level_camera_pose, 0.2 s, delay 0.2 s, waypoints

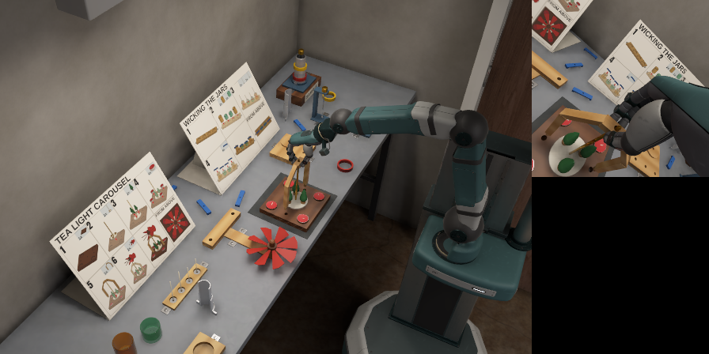R 117 1271 1377, -6 100 0, -86 -5 51, 13, tips 16 31 124, 23 59 125, 6 59 125. Base. Camera 1477, 1 70 72, 100 -1 0
R529818594494600500414495551013t500500500i500500500m500500500 B500500500

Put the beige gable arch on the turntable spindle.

R530819593494600498415495552000t502518494i499490497m499492496 B499500500
